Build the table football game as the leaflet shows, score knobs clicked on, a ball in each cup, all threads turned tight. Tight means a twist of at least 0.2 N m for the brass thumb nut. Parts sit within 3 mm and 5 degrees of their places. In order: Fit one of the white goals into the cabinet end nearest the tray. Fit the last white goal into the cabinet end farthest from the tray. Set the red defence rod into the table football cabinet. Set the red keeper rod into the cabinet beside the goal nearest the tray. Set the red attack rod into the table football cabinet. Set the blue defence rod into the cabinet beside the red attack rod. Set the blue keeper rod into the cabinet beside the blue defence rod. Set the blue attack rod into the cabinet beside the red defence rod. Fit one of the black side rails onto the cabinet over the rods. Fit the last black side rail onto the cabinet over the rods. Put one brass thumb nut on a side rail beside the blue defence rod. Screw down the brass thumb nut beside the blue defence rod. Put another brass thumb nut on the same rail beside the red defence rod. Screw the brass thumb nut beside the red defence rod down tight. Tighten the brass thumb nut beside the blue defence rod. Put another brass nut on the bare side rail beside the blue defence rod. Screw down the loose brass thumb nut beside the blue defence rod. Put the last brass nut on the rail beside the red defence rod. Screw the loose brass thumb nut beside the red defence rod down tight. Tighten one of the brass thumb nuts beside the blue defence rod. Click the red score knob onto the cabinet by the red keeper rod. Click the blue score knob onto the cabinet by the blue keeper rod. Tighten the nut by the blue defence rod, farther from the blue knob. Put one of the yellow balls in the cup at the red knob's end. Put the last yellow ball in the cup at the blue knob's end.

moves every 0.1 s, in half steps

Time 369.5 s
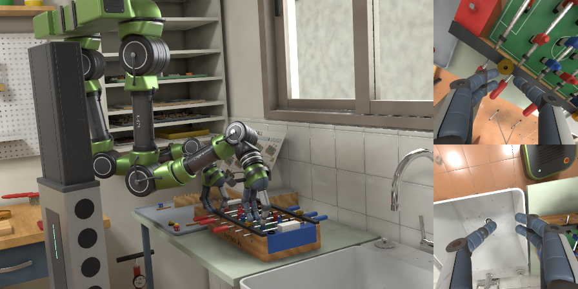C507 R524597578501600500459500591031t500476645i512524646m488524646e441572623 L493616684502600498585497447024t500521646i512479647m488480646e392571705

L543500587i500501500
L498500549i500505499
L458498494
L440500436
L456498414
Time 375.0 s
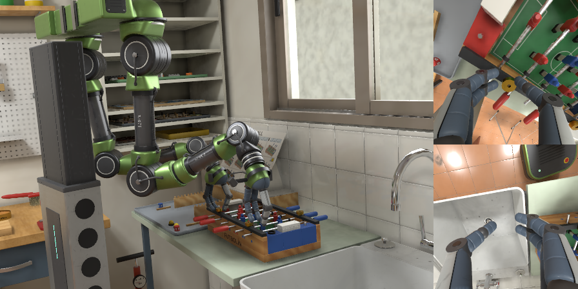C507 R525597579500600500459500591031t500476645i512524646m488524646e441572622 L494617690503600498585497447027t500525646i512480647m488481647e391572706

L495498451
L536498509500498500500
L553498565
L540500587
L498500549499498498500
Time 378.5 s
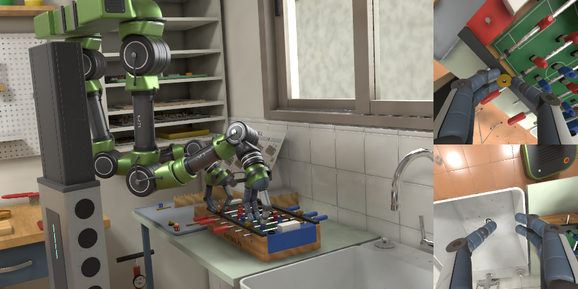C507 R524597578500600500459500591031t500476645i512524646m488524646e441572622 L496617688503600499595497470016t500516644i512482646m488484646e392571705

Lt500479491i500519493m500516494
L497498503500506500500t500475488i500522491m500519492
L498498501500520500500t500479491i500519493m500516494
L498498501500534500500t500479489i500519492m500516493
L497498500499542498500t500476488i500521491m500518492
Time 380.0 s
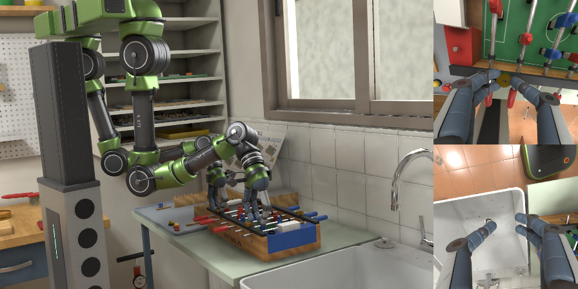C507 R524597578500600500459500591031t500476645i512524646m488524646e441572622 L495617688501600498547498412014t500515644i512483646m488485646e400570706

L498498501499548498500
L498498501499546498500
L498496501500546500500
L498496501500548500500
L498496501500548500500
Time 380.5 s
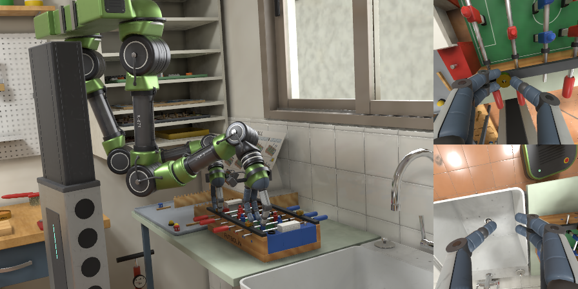C507 R524597578500600500459500591031t500476645i512524646m488524646e441572622 L495617688501600498514498401014t500515644i512484646m488485646e406569707

L498496501498548501500
L497496500498546501500
L497496500500546500500
L497496500499542498500
hold
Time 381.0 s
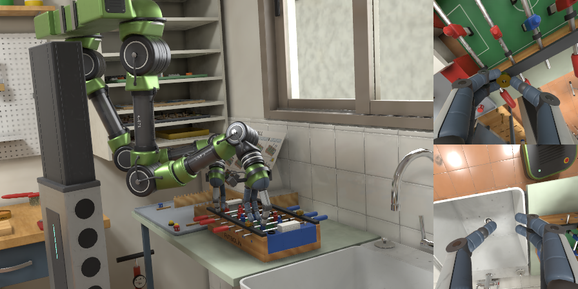C507 R524597579500600500459500591031t500476645i512524646m488524646e441572623 L495617688499600497480497402014t500515644i512484646m488485646e412567707

hold
L498496501500504500500
hold
hold
Lt500485493i500514495m500512495
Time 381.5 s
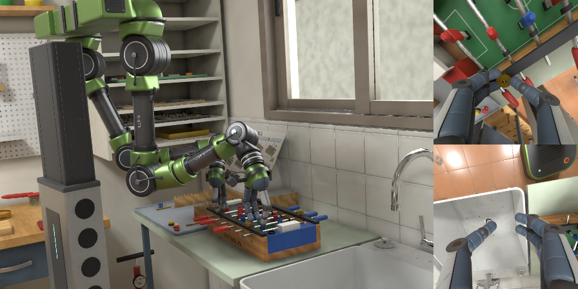C507 R524597578500600500459500591031t500476645i512524646m488524646e441572623 L495617688499600497475497403014t500515644i512484646m488485646e413566707

Lt500497499i500503499m500502499
Lt500501500i500499500m500499500
Lt500502500i500498500m500497500
L497498500t500503500i500497500m500497500
Li500497500
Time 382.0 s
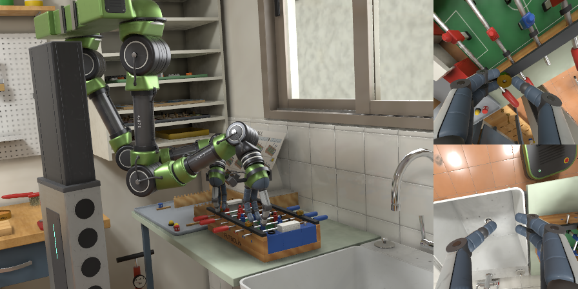C507 R524597579500600500459500591031t500476645i512524646m488524646e441572623 L495617688499600497475497403020t500519644i512481646m488482646e414566707

Lm500498500
Lm500499500
Lm500499500
Lt500502500i500499500m500498500
Lt500503501
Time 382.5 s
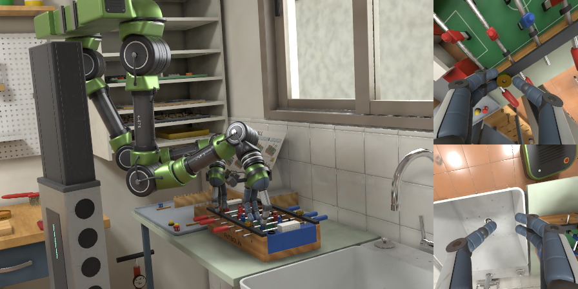C507 R524597578500600500459500591031t500476645i512524646m488524646e441572623 L495617688499600497475497403024t500520644i512479646m488480646e414566707

Li500499500
L497500500500490500500m500499501
L500498500500470500500
L500498500500448500500t500501500
L498498501500434500500m500499500
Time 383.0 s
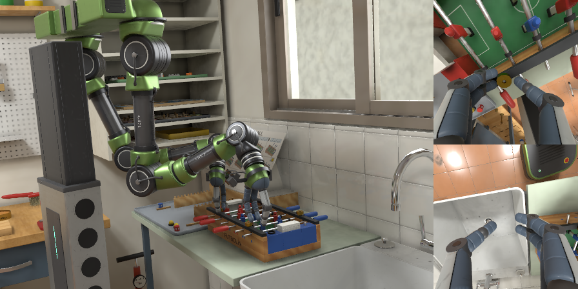C507 R524597578500600500459500591031t500476645i512524646m488524646e441572623 L495617688499600497489497401028t500523645i512478646m488478647e411567707

L497498500500430500500
L497498500502430499500
L497498500500430497500
L498498501500430497500
L498500501499430498500
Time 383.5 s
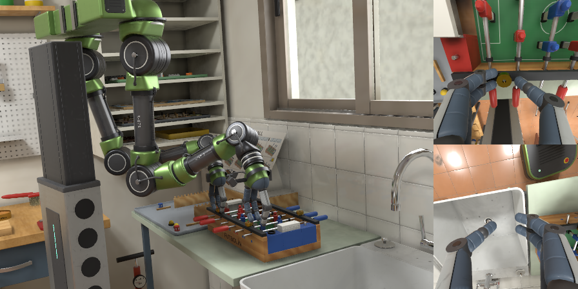C507 R524597578500600500459500591031t500476645i512524646m488524646e441572623 L495617688501600498540498409029t500524645i512478646m488477647e402570707

L497500500500430500500
L497498500500430500500
L497498500502430499500
L498498501500430497500
L497500500500430497500
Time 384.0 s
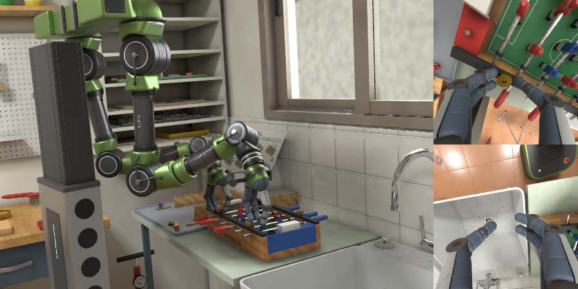C507 R524597578500600500459500591031t500476645i512524646m488524646e441572623 L496617688502600499581498441029t500524645i512478646m488477647e394571706

L498498501499438498500t500499500i500501500m500501500
L497498500500460500500t500495499i500504499m500504499
Lt500499500i500501500m500501500
Lt500494498i500505499m500505499
Lt500501500i500499500m500500501
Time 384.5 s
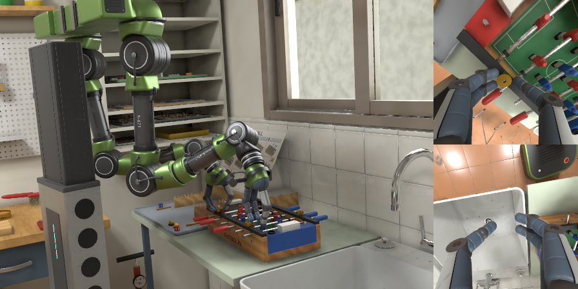C507 R524597579500600500459500591031t500476645i512524646m488524646e441572622 L496617689503600499594497466024t500521645i512480646m488480646e392571705

Lt500501501
Lm500499500
Li500499501
hold
L497500500t500494500i500504500m500505500
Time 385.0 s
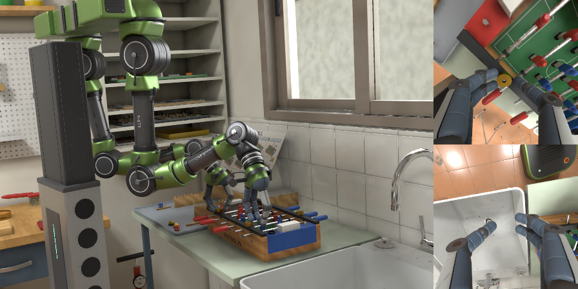C507 R524597579500600500459500591031t500476645i512524646m488524646e441572622 L496617689503600499594497466025t500522646i512479647m488480646e392571705

Li500505500m500504500
Lt500494500i500505500m500504501
Lt500499500i500501500m500501500
Lt500489495i500508497m500508497
Lt500480490i500515493m500515493
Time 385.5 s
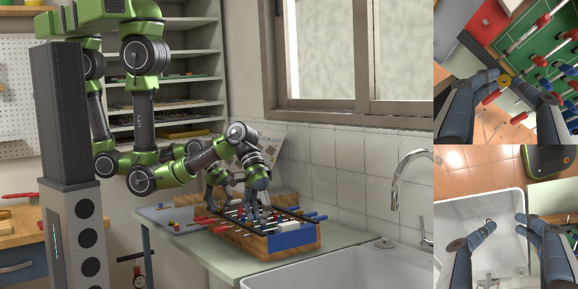C507 R524597579500600500459500591031t500476645i512524646m488524646e441572622 L496617689502600499594497466017t500517646i512482647m488483647e392571705

Lt500479489i500517493m500516493
Lt500480491m500516494
L496498501499508498500t500479490i500517493m500517493
L494498500499522498500t500478489i500518493m500518493
L494498500500534500500
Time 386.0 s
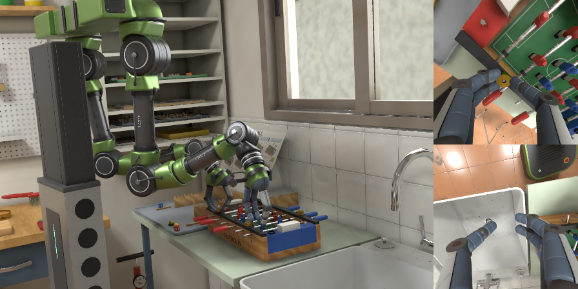C507 R524597578500600500459500591031t500476645i512524646m488524646e441572622 L496617688503600499592497462014t500515644i512483646m488484646e392571706

L497496500500542500500
L497496500500546500500
L496496501499546498500
L496498501499546498500
L496498501500546500500
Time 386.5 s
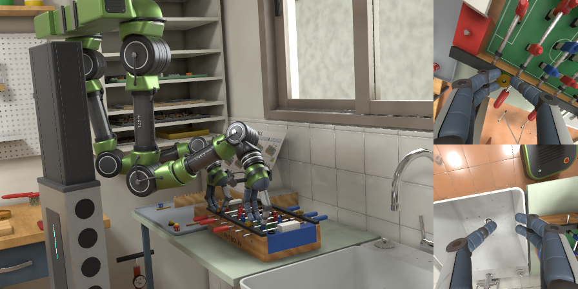C507 R524597578500600500459500591031t500476645i512524646m488524646e441572623 L496617688502600498575497434013t500515644i512484646m488485646e395571706

L497496500500546500500t500479490i500517493m500517493
L497496500500546500500
L496498501499546498500
L496496501499546498500
L497498500500548500500
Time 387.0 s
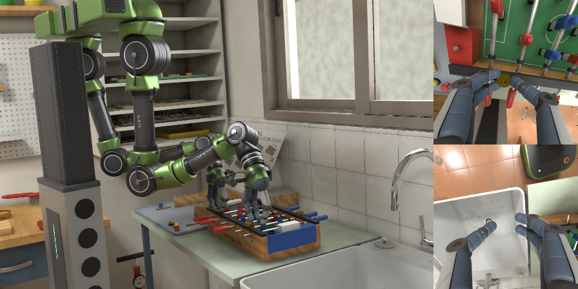C507 R524597578500600500459500591031t500476645i512524646m488524646e441572623 L495617688502600497549497413013t500515645i512483646m488485646e400570706

L497498500500548500500
L498496501500540500500
hold
L498498501
hold
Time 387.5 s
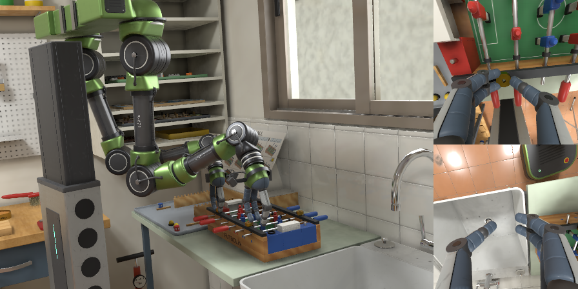C507 R524597578500600500459500591031t500476645i512524646m488524646e441572622 L495617688501600497527497404014t500515644i512483646m488485646e404569707

hold
L498498501500512500500
L498498501500522500500
L498498501500530500500
L498498501500530500500
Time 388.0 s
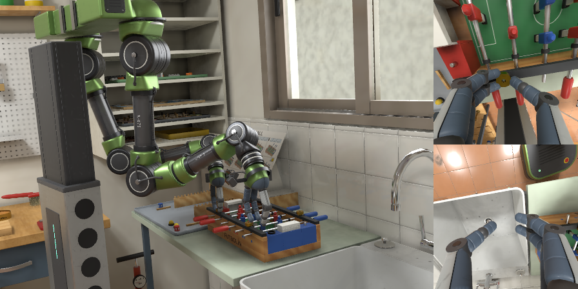C507 R524597578500600500459500591031t500476645i512524646m488524646e441572622 L495617688500600497518497402014t500515644i512483646m488485646e406569707

L498498501500522500500
hold
hold
hold
Li500519492
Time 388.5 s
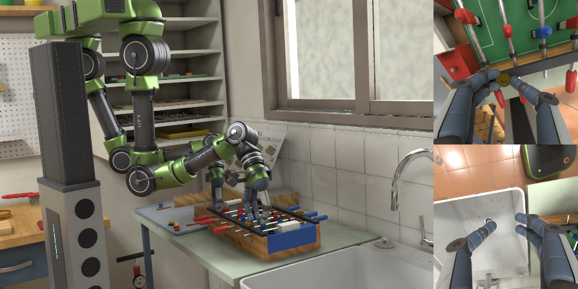C507 R524597578500600500459500591031t500476645i512524646m488524646e441572622 L495617688500600497509497400014t500515645i512482646m488485646e407568707

Lt500481491i500518493m500515494
Lt500491497i500508498m500507498
Lt500501500i500499500m500499500
Lt500502500i500498500m500498500
L500498503500502497500t500502500i500497500m500497500
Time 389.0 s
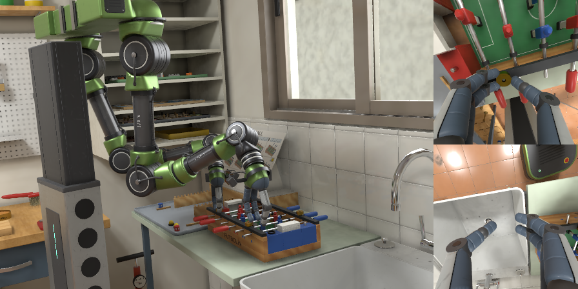C507 R524597578500600500459500591031t500476645i512524646m488524646e441572622 L495617688500600497509497400018t500517645i512481646m488484646e407568707

Lt500503500i500497500m500496500
L500498500t500506500i500495500m500494500
L499498498500500500500t500506500i500498500m500494500
Li500499500
Lt500502500m500498500
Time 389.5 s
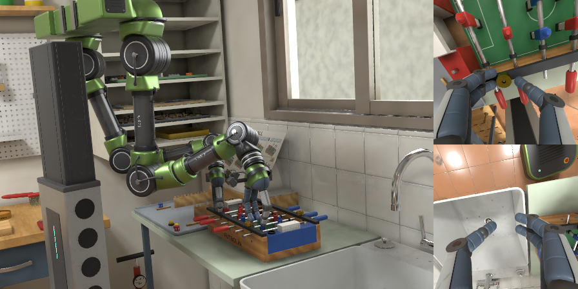C507 R524597579500600500459500591031t500476645i512524646m488524646e441572623 L495617688500600497508497400030t500524645i512477646m488477646e407568707

hold
hold
hold
L496488501
L497474500
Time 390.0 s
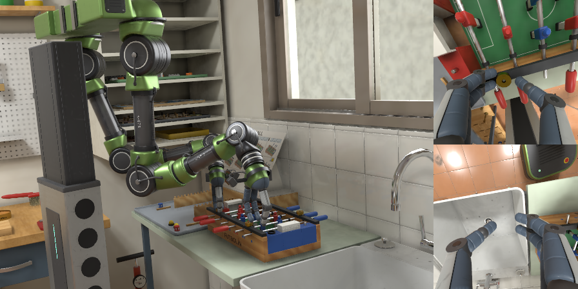C507 R524597578500600500459500591031t500476645i512524646m488524646e441572623 L495617688500600497508497400031t500525645i512477646m488476646e407568707

L502462490500496500500
L510458475500488500500
L524460448500478500500
L537466423500466500500
L547474402500458500500
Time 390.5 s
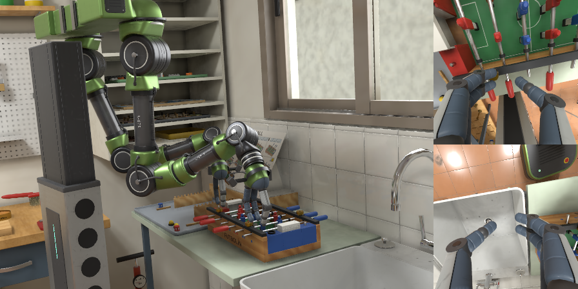C507 R524597579500600500459500591031t500476645i512524646m488524646e441572623 L499609681500600498519497402031t500525645i512477646m488476646e410567705

L552482392500452500500
L553488389499452498500
L554490388499450498500
L553494386499450498500
L553500386499450498500
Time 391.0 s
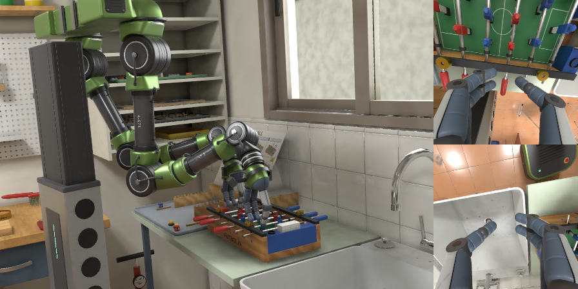C507 R524597578500600500459500591031t500476645i512524646m488524646e441572623 L511606657501600498553498415031t500525645i512477646m488476646e419563696

L548508399500456497500
L541516412500462497500
L527522440500474497500
L514526467499484498500
L502520487
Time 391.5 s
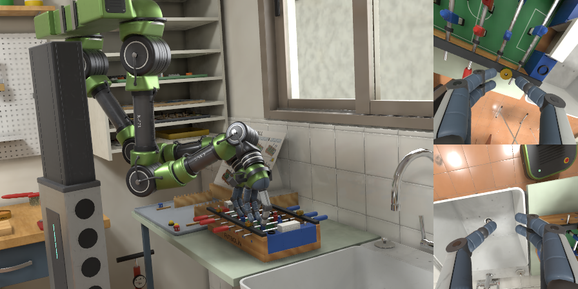C507 R524597578500600500459500591031t500476645i512524646m488524646e441572623 L520610640502600498573498431031t500525645i512477646m488476646e427558687

hold
L497502500
hold
hold
hold
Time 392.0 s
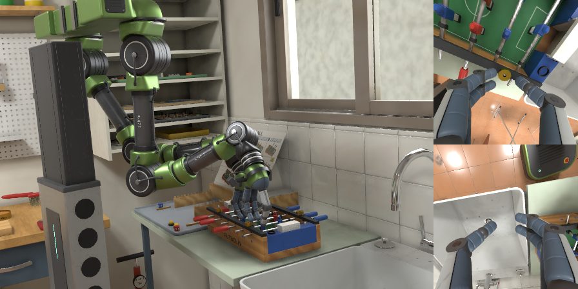C507 R524597579500600500459500591031t500476645i512524646m488524646e441572623 L520611639502600498573497432031t500525645i512477646m488476646e427558687

hold
hold
L498508501
L498516501t500494498i500504499m500504499
L497524500t500497500i500502500m500503500
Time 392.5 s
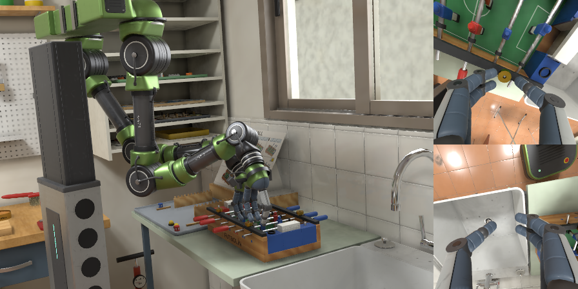C507 R524597578500600500459500591031t500476645i512524646m488524646e441572623 L520613639502600498573497432027t500522644i512478646m488478646e427558687

L497522500t500494499i500505499m500504499
L497520500t500488496i500510497m500510497
L497514500t500499500i500502500m500501500
Lt500505502i500497502m500498502
Lt500507503i500496502m500497502
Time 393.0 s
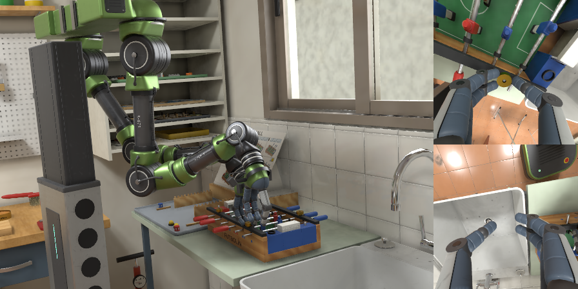C507 R524597578500600500459500591031t500476645i512524646m488524646e441572623 L520617639502600498573497432023t500520645i512481646m488480646e427558687

Lt500505502i500497501m500498501
Lt500501500
hold
hold
Lt500497500i500503500m500503500
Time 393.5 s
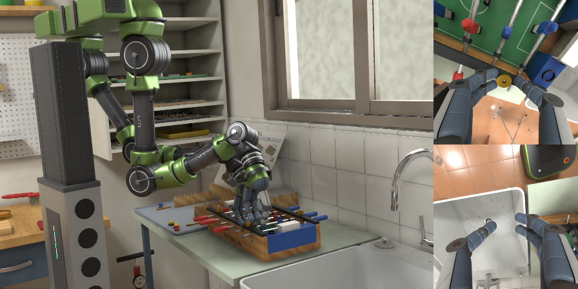C507 R524597578500600500459500591031t500476645i512524646m488524646e441572623 L520617639502600498573497432026t500522645i512479647m488479647e427558687

Lt500495500i500505500m500505500
Li500506500m500505500
L498500501t500495500i500506500m500506500
Lt500497499i500503499m500503499
Lt500485493i500512495m500512495
